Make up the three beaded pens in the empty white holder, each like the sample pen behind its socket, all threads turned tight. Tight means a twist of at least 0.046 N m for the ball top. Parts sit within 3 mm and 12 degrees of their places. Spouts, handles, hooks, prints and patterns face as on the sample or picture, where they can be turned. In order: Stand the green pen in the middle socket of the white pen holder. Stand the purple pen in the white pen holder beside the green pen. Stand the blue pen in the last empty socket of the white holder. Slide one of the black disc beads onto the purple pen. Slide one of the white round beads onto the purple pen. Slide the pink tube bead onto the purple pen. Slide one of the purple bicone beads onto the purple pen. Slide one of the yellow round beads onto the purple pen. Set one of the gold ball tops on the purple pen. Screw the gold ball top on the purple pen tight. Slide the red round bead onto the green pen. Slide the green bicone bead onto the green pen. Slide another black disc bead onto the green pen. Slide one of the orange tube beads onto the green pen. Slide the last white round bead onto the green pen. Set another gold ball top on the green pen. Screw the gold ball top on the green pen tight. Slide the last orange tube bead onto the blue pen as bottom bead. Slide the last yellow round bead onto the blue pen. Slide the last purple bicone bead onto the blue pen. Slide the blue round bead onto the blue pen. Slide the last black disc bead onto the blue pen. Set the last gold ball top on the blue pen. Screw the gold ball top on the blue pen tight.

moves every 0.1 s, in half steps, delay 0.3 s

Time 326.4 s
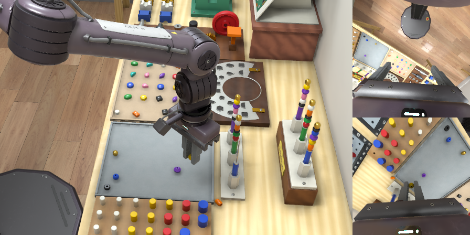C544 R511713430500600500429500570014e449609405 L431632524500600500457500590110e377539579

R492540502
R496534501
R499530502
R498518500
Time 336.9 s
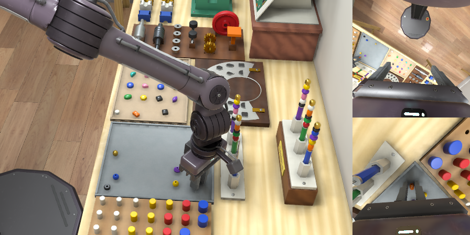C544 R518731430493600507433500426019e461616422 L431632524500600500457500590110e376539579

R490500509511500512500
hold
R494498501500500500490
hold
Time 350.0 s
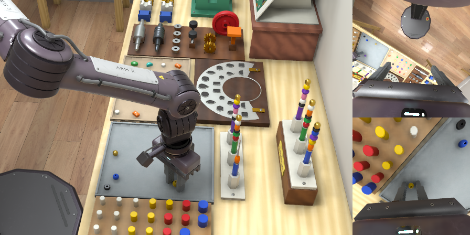C544 R505732430500600500429500570025e446623405 L431632524500600500457500590110e377539579

hold
hold
hold
hold
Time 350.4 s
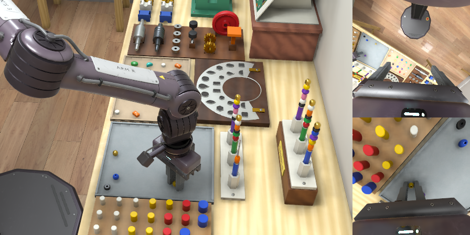C544 R505732430500600500429500570014e447623406 L431632524500600500457500590110e377539579

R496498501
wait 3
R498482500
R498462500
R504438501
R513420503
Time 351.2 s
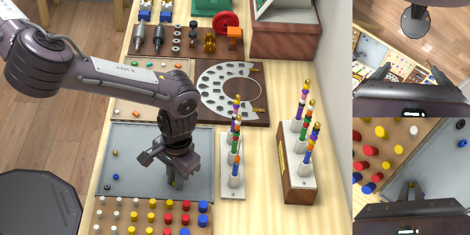C544 R505731430500600500429500570014e446622405 L431632524500600500457500590110e377539579

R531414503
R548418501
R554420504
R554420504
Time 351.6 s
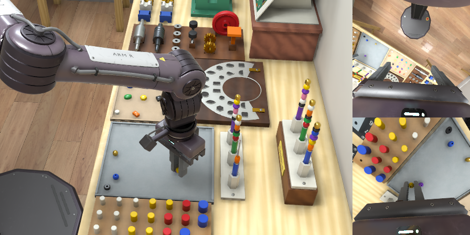C544 R509715430501600500429500570014e446618403 L431632524500600500457500590110e377539579

R552426504e542478540
R548432505e547460544
R558440503e549456559
R568452501e563462584
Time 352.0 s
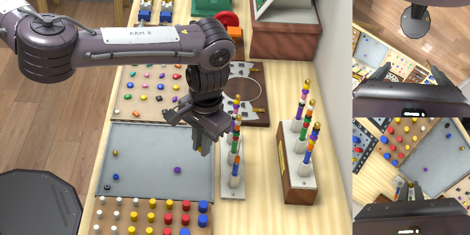C544 R522698431500600501429500570014e453615410 L431632524500600500457500590110e377539579

R564470500e557476596 Le505502495
R546488502e545492586
R524492498e526500560 Le501506496
R504496499e511500530
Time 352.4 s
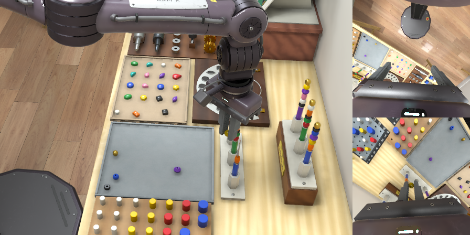C544 R536688431500600501429499570014e464606426 L431632524500600500457500590110e377539579

Re505500511
hold
hold
hold
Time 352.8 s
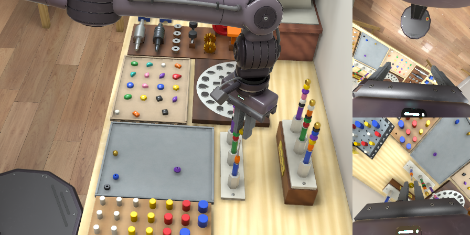C544 R540687430500600500429500570014e467606432 L431632524500600500457500590110e376539579

hold
hold
hold
hold
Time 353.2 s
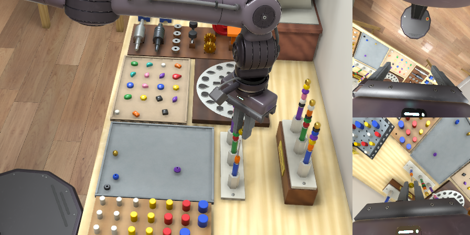C544 R540688431500600500429500570014e467606432 L431632524500600500457500590110e376539579

hold
R490496500
R488498503
R490498502
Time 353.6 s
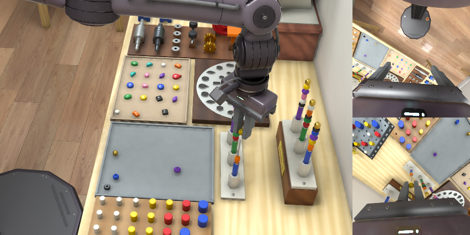C544 R540687430500600500429500570014e467606432 L431632524500600500457500590110e376539579

hold
hold
R496498501495500497500
R496498501492500494500
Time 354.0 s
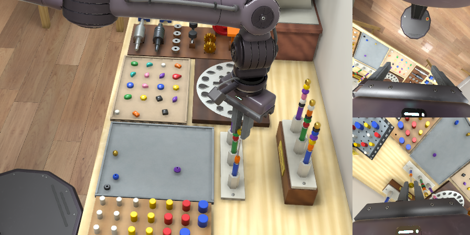C544 R539687430500600500429500570014e466605430 L431632524500600500457500590110e376539579

R496498501487502487500e483484469
R496498501481502482500
R496496501479500480500
R498496500479500480500
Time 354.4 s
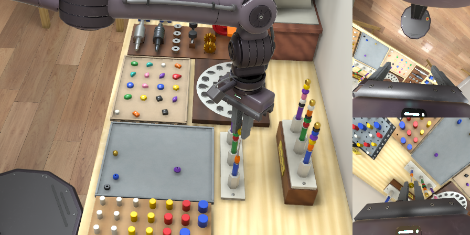C544 R540688430507599492430511570014e464603425 L431632524500600500457500590110e376539579

R500496502484500485500
R499498502491500490500
R498498500495500495500
hold
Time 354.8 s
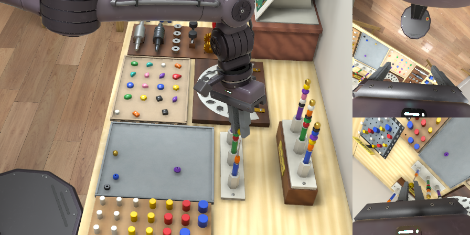C544 R540687430519596479432528568014e460602419 L431632524500600500457500590110e376539579

hold
hold
hold
hold
hold
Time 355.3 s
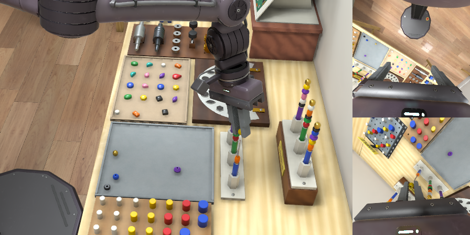C544 R540687430521595477433531567014e459602418 L431632524500600500457500590110e376539579

R500498502
hold
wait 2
R496506501
R498516500
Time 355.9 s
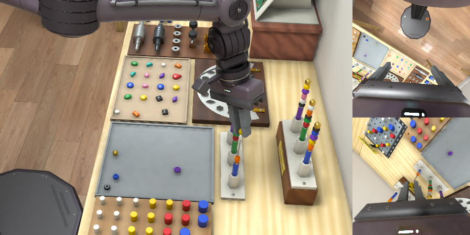C544 R541688430521595477433531567014e460602419 L431632524500600500457500590110e376539579

R498518500
R496516501
R496514501
R496512501
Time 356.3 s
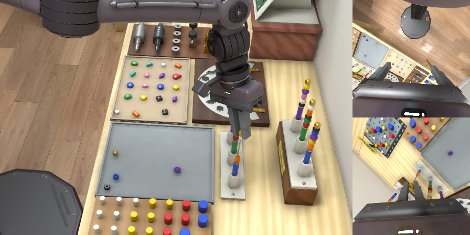C544 R541690430521595477433531567014e460604419 L431632524500600500457500590110e376539579

R496510501
R496510501
R496508501
R496506501
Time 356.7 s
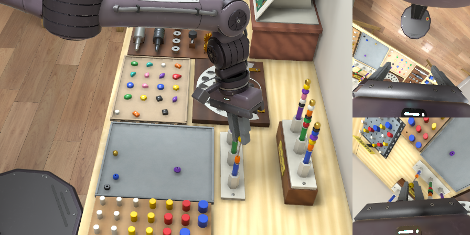C544 R541694430521595477433531567014e461605420 L431632524500600500457500590110e376539579

R496502501
hold
hold
hold
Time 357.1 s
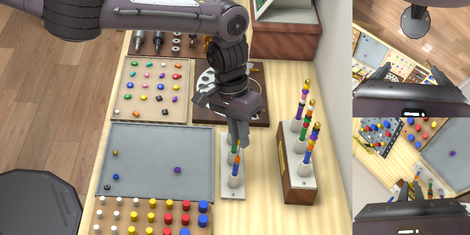C544 R541696430521595477433531567014e461606420 L431632524500600500457500590110e376539579

hold
R496498501502500501509
R496498501505500505500
R497500503510500508500
R497500503513500513500
R496502501516500517500
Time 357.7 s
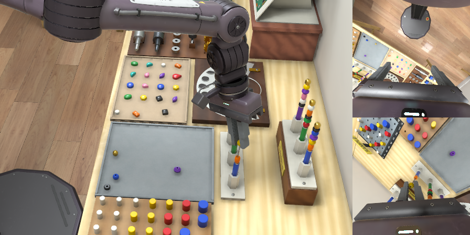C544 R541696430519596480432527568014e461606420 L431632524500600500457500590110e376539579

R496504501521500518500
R494508501518500516500
R494512501515500513500
R494516501510500508500
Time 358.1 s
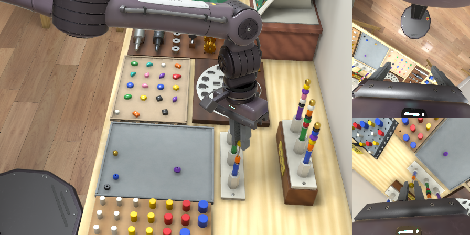C544 R541697430506600494430509571014e464607427 L431632524500600500457500590110e376539579

R494522501505500503509
R492526502
R492522502
R494514501
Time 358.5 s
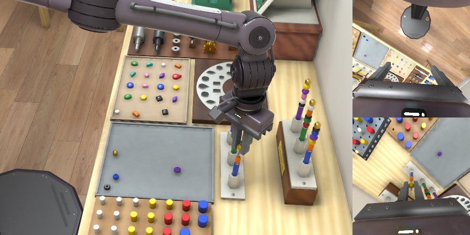C544 R541701430500600500430500571014e468612436 L431632524500600500457500590110e376539579

R494508501
hold
hold
hold
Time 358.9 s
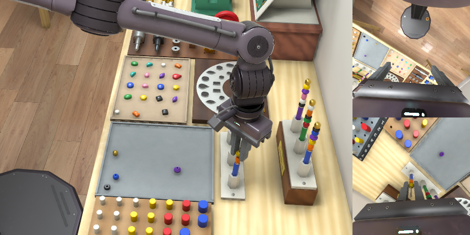C544 R540706430500600500430500571014e468615437 L431632524500600500457500590110e376539579

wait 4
R490496502
hold
hold
hold
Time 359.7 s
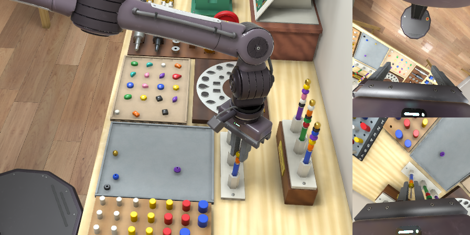C544 R540706430501600500430500571014e468614436 L431632524500600500457500590110e376539579

R492496502500500500511
hold
hold
hold
hold
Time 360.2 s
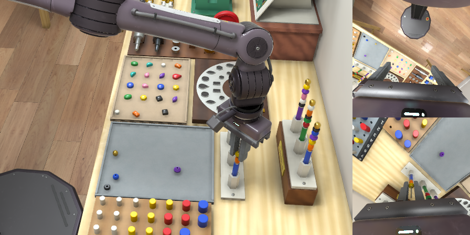C544 R540705430501600500429500571014e468614436 L431632524500600500457500590110e376539579

hold
R494488501
R494470501
R490444502
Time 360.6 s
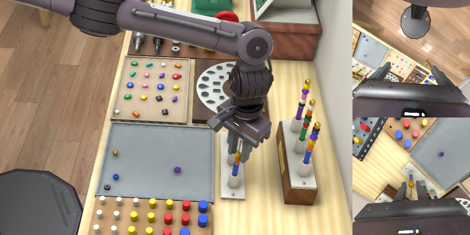C544 R540705430501600500429500571025e468614436 L431632524500600500457500590110e376539579

R488418503
R477436505e486454468
R454492513
R437536519
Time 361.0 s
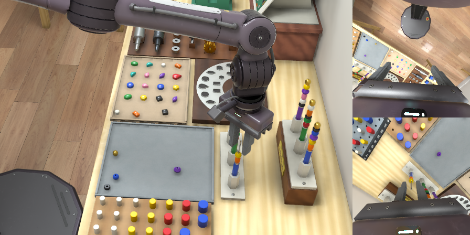C544 R540692431501600500429501571025e467608431 L431632524500600500457500590110e376539579

R431556522
R425564524
R421568524
R421568524
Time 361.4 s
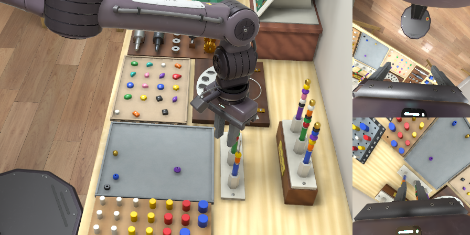C544 R526701435501600500430501571025e459606417 L431632524500600500457500590110e376539579

R427568523
R435568521
R454560515
R477544505
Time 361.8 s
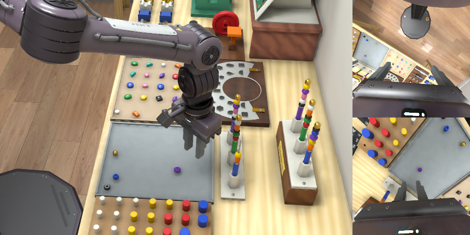C544 R512715439501600500430501571025e453610409 L431632524500600500457500590110e376539579

R490522502
hold
hold
hold
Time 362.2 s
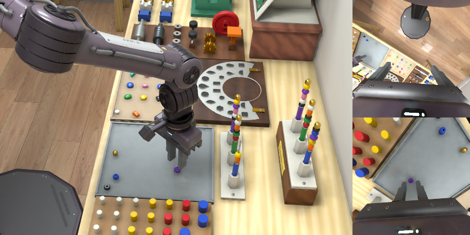C544 R506725441500600500430500571025e452613409 L431632524500600500457500590110e377539579

R498498500
hold
hold
hold
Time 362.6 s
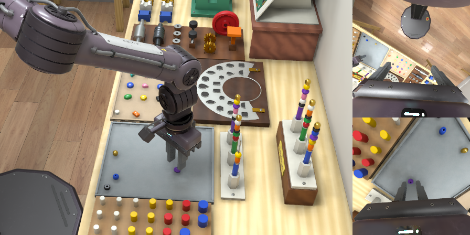C544 R506725441500600500430500571025e452613409 L431632524500600500457500590110e376539579

hold
hold
hold
R500498500
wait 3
R498510500
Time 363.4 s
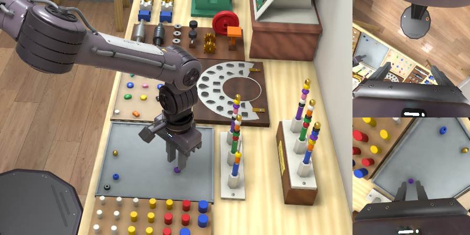C544 R506725441501600500430500571025e452614409 L431632524500600500457500590110e377539579

R498524500
R499528502
R500524502498498500500
R500514500
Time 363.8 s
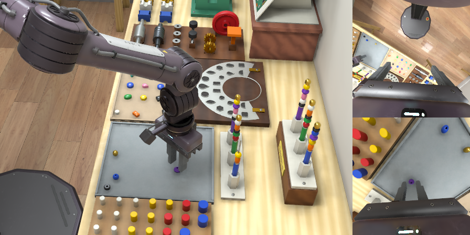C544 R506728441500600500430500571025e453615410 L431632524500600500457500590110e377539579

R496504501500500500500
hold
R498496499500500500487
hold
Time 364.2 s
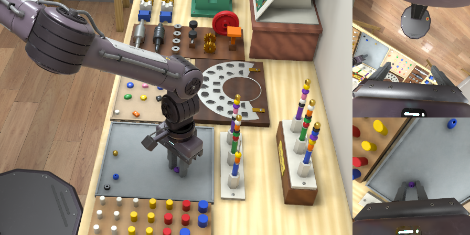C544 R507732441500600500429500570025e455616412 L431632524500600500457500590110e377539579

hold
hold
hold
hold
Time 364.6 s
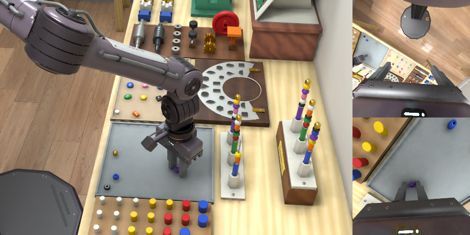C544 R507732441500600500429500570022e455616412 L431632524500600500457500590110e376539579

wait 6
R497482503
R498464500
R506438499
R513420495e493472489
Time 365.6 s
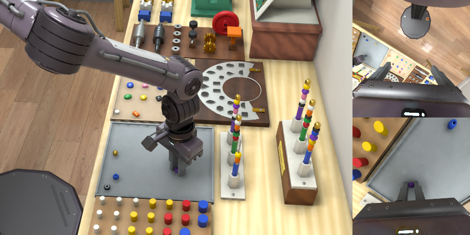C544 R507731441500600500429500570016e454616412 L431632524500600500457500590110e377539579

R530414489e504472501
R546418485
R552420486
R554420483
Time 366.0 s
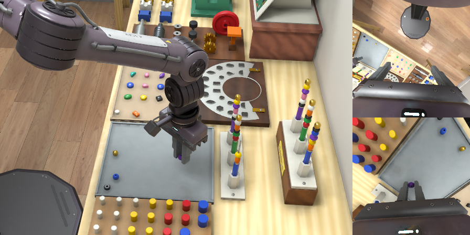C544 R512712439500600500429500570016e452610409 L431632524500600500457500590110e376539579

R554420483
R554424483e530470542
R562438484e541468562
R570454482
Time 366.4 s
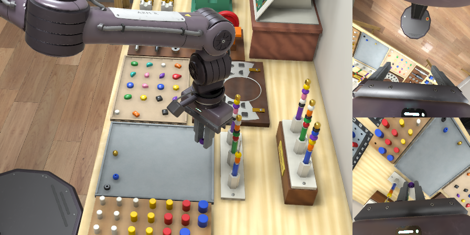C544 R525695435500600500429500570016e456606413 L431632524500600500457500590110e377539579

R559476488
R537494493
R518498496
hold
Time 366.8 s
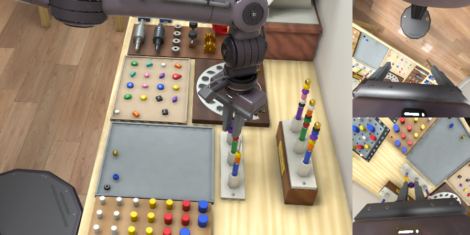C544 R538687432499600500429500570016e465602429 L431632524500600500457500590110e376540579

hold
hold
hold
hold
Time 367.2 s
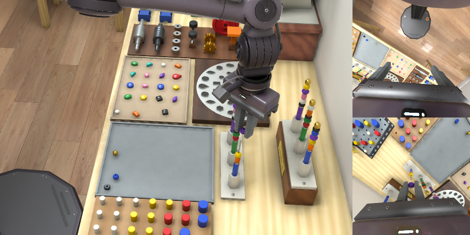C544 R541687431500600500429500570016e467603434 L431632524500600500457500590110e376540579

hold
hold
hold
R490496500
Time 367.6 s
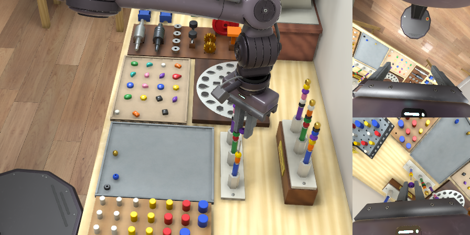C544 R541687431500600500429500570016e468603434 L431632524500600500457500590110e376540579

hold
R492498502
hold
hold
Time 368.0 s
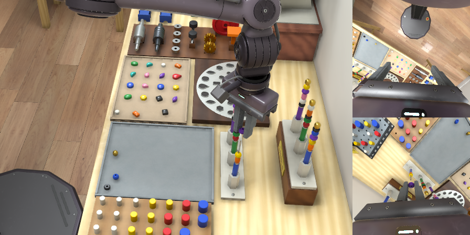C544 R541687431500600500429500570016e467603433 L431632524500600500457500590110e376540579

R491508498
R491518496
R493518496
R494514499
R494514501
